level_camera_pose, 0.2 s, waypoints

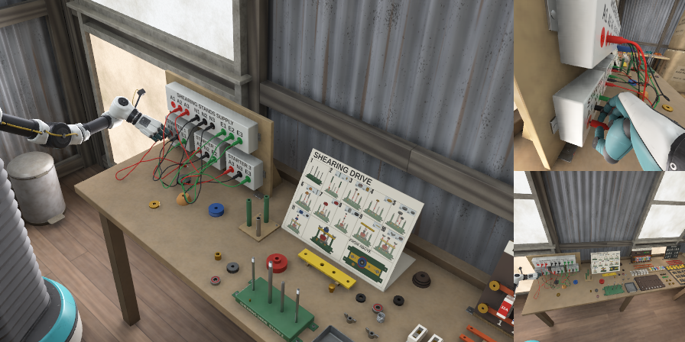R -369 1194 1865, 52 82 25, 68 -21 -70, 1, tips 16 35 106, 19 57 109, 6 45 63, -10 42 56, -22 42 51. Base. Camera 1271, 0 59 81, 100 0 0
R408798716552582525568479430001t500500500i500500500m500500500r500500500l500500500 B500500500

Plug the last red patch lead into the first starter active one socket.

R409798718551582525568479430000t506525483i506475480m500500501
